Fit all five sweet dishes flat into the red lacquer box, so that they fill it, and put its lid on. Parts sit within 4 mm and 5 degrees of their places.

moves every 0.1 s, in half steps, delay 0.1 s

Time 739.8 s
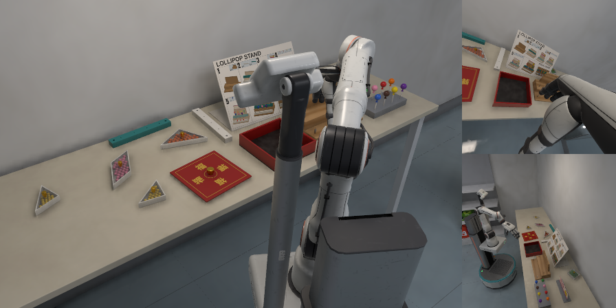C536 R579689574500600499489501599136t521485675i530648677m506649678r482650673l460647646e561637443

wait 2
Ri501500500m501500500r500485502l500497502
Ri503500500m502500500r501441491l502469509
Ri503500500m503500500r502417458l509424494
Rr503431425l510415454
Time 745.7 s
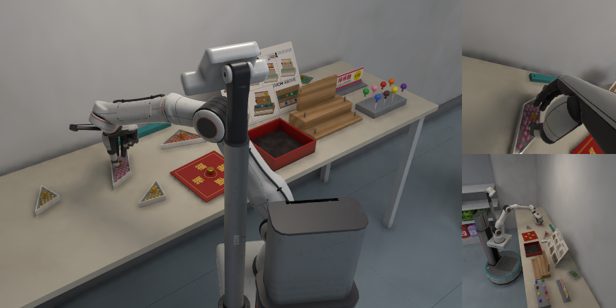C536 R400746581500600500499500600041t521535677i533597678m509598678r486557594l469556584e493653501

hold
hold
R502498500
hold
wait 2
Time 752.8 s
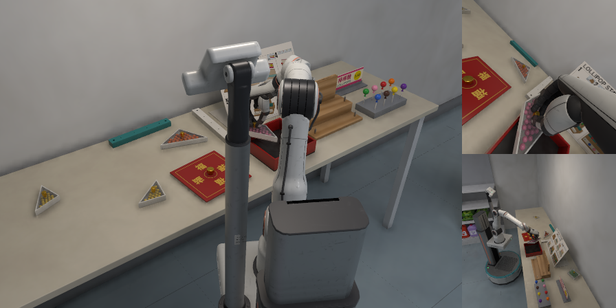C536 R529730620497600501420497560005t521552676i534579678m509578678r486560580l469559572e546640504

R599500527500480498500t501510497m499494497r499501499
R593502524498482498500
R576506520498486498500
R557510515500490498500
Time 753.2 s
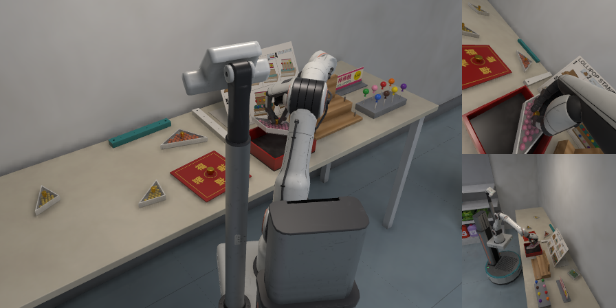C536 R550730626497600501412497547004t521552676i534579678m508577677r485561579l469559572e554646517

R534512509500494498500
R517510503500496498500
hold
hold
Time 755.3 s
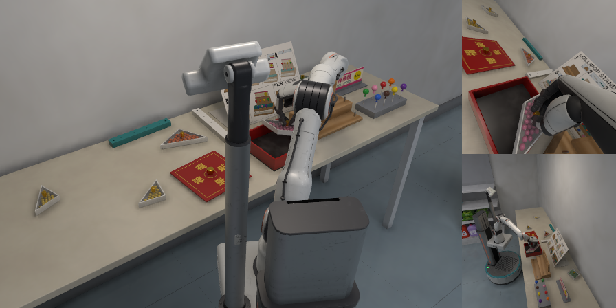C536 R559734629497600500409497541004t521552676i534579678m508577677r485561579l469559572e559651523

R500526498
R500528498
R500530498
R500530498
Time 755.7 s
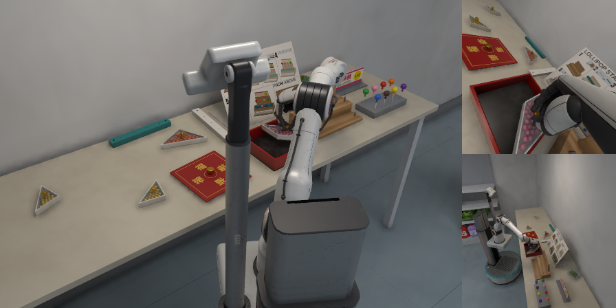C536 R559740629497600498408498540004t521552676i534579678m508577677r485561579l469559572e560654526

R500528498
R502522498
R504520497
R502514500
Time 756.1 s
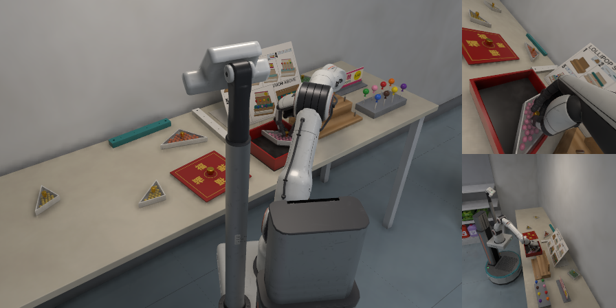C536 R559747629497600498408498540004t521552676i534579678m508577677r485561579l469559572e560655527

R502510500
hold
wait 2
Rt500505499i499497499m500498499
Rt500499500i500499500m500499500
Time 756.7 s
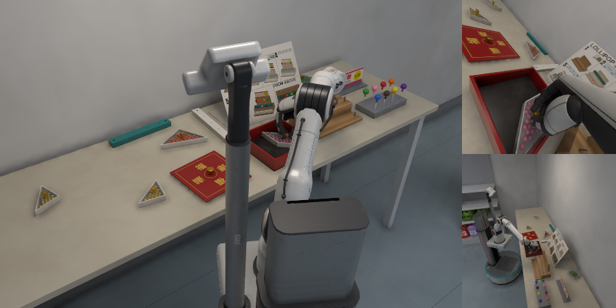C536 R560749629497600499408498540006t521551677i534580678m508577677r485561579l469559572e561655528

Ri500501500m500501500
R500496498t500498500i500502500m500502500
R500492498t500498500i500502500m500503500
R500488498t500497500i500503500m500503500
R500480498t500492500i500509500m500510500r500498505l501498504
R500472498t500488500i500513500m500515501
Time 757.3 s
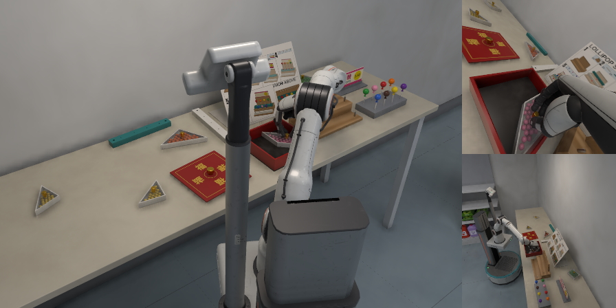C536 R560747629497600499408498540012t521548677i534583678m508581677r485561579l469559572e561655528

R495460497t500488500i500514500m500515501r501496506l501497508
R489452498r500499508l500499505
R462448500m501504500r500499506l500500505
R429454501r500501505l501500502
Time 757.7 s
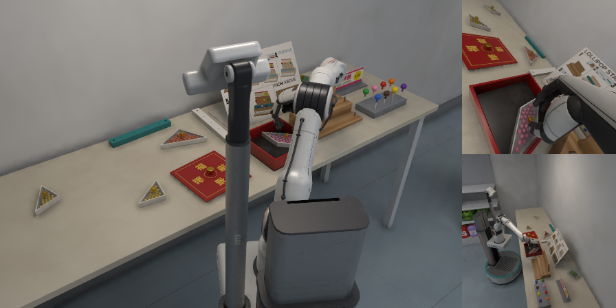C536 R558738629497600499409498540041t521536677i534598678m508597678r486557589l469556580e560653526

R405470501r500500503l501500502
R395486503r500500503l501500502
R391496503502500500500
R391498501l501499502
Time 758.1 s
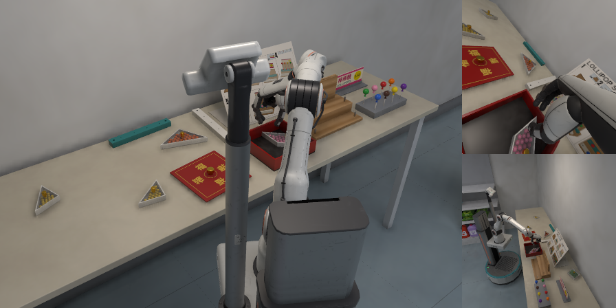C536 R537733630498600498408498540042t521535677i534598678m509598678r486557593l469556583e552650523

R391496501502500500500
R393496501
R391498501
R391498501
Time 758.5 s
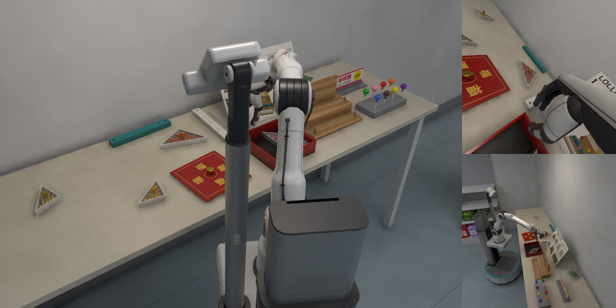C536 R514733630499600498408500540042t521535677i534598678m509598678r486557594l470555585e544648521

R391498503502500502500
R393498503
R393498503
R393498503
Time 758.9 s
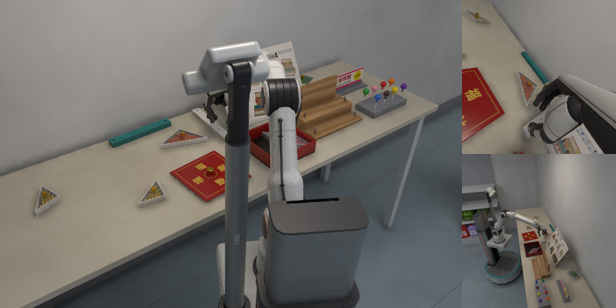C536 R490733631499600498408500540042t521535677i534598678m509598678r486557594l470555585e536649522

R393500503504500501500
R391502501
R397510502
R407520503502500502500
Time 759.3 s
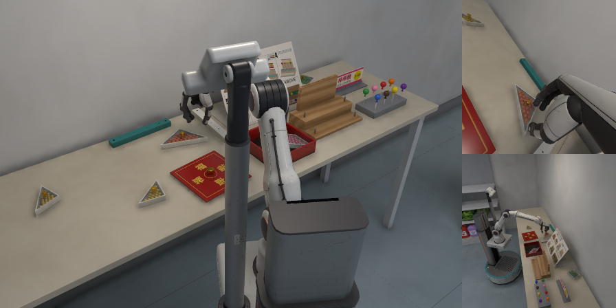C536 R466734631500600499408500540042t521535677i534598678m509598678r486557594l470555585e528651525

R434534502
R458542501
R482542501502500502500
R496536501
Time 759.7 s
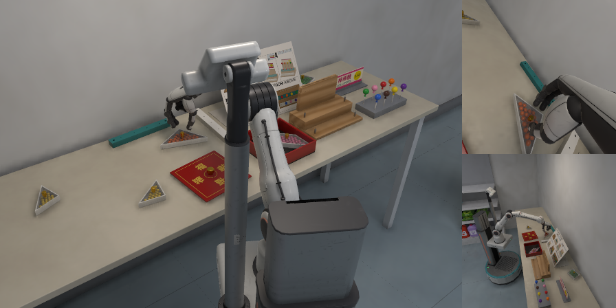C536 R453742632500600499408501540042t521535677i534598678m509598678r486557594l470555585e522656528

R502526498
R504520497
hold
R502502500
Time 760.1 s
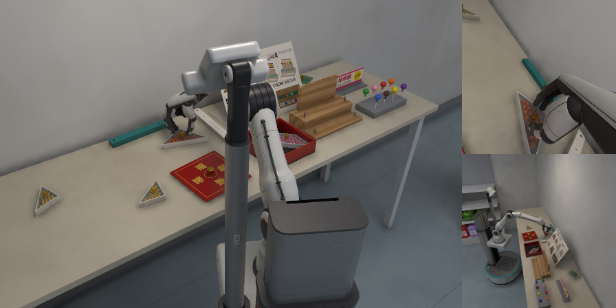C536 R453748632500600500408500540042t521535677i534598678m509598678r486557594l470555585e521657529

hold
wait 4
R506496499
hold
hold
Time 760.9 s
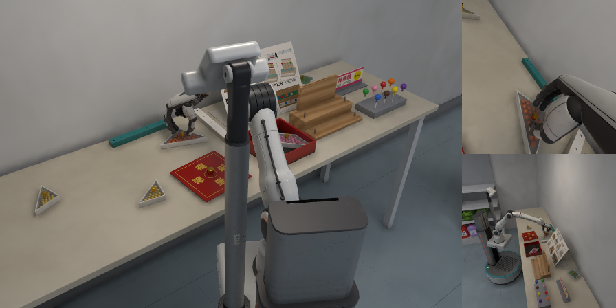C536 R453747632500600500408500540042t521535677i534598678m509598678r486557594l470555585e521657529

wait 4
R502504500t500505500i499493500m500495500
R502510500
R504512499t500505500i500493500m500494500
R504510501t500505500i500493500m500494500
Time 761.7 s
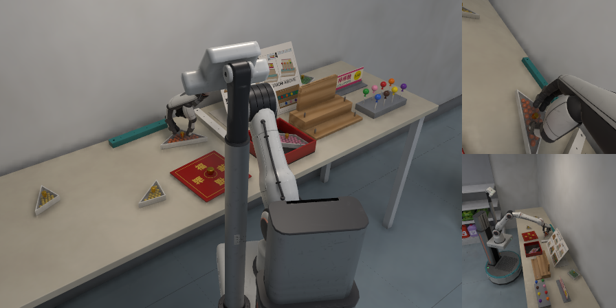C536 R453749632500600500408500540034t521539677i533593678m509595678r486557594l470555585e521657530

Rt500504500i500494500m500494500
R502500500t500504500i500493500m500494500
Rt500505500i500493500m500494500
Rt500505500i500493500m500494500
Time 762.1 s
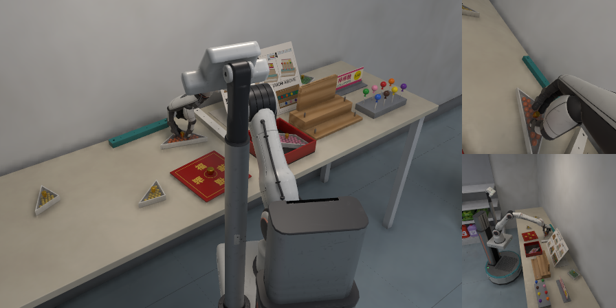C536 R453751633500600500408500540021t521544677i534585679m509587678r486557594l470555585e521658531

Rt500505500i500493500m500494500
Rt500505500i500493500m500494500
Rt500505500i500498499m500494500
Rt500501499i499496498m500498499
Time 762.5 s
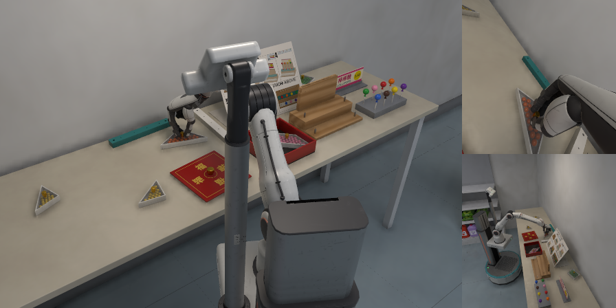C536 R453750633500600500408500540008t521549677i534578679m509580678r486557594l470555585e521658530

Rt500505498i499494498m499498498r500500499l500500499
Rt501509497i499493498m499496497r500500496l501500496
hold
Rr500500496l501501496
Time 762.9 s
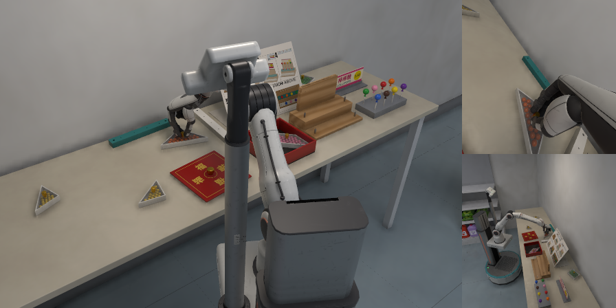C536 R453751633500600500408500540005t521550676i534576679m509578678r486557593l470555583e521658530

Rt501509498r500500496l501501496
Rr500500496
Rt501510497r500501496l500501497
Ri498494498r500501496l500501497
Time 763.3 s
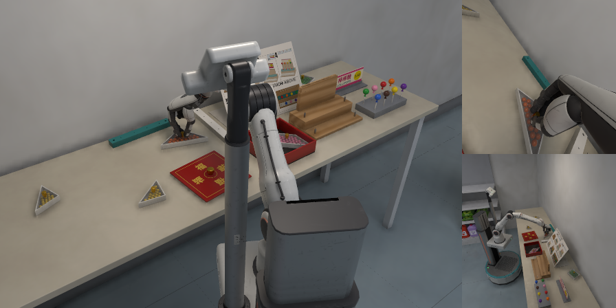C536 R453751632500600500408500540004t521551677i535575678m509578677r486557587l470556578e521658530

Rr500501496l500501497
Rr500501496l500501497
R502496498
R502488498r499502498l500501498
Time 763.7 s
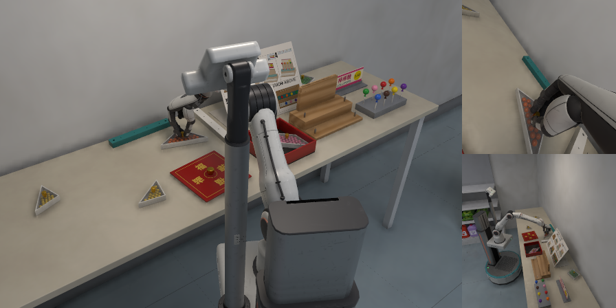C536 R453751633500600500408500540004t521551676i534575678m509578677r486558582l470558574e521658530

R502474498
R502452498t501510497r499502499l500501499
R506432497t502511497i498493498m500496499r500502499
R523420494500498500500m500495498
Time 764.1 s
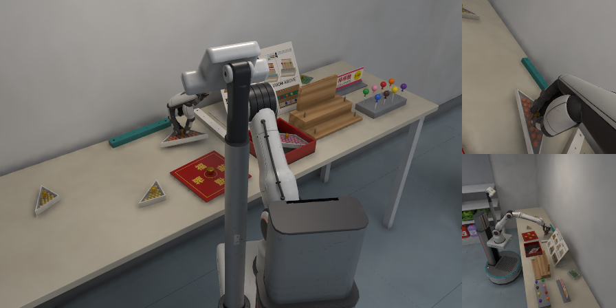C536 R453746632500600500408500540004t521551676i534576679m509578678r486560580l469559572e521657529

R549420488500494500500
R578442482500492500500
R599470474498492500500
R611490472498492500500
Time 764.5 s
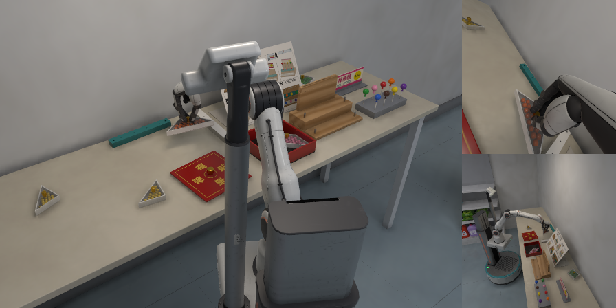C536 R462731630499600501407499537004t521551676i534575679m509578678r486561580l469559572e526652524

R611496472498492500500
R611498472498490500500
R613498472498490498500
R611500472496492499500
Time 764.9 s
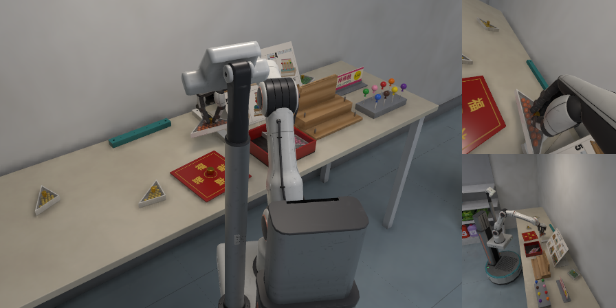C536 R483730626498600502405498532004t521551676i534575679m509578678r486561580l469559572e535646518

R611500472496492499500
R611500472498490498500
R613498472498490498500
R611500472498492498500
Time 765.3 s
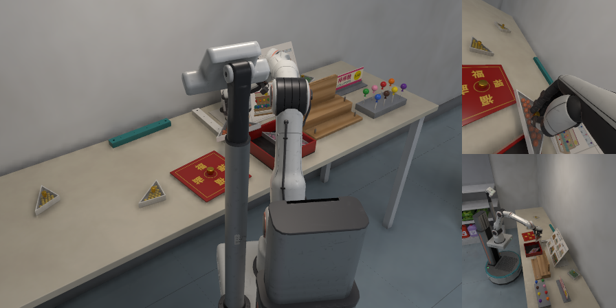C536 R509729620498600502403497525004t521551676i534575679m509578678r486561580l469559572e542644514

R611500472498492498500
R609500471496492499500
R611500472496490499500
R603500473498490498500
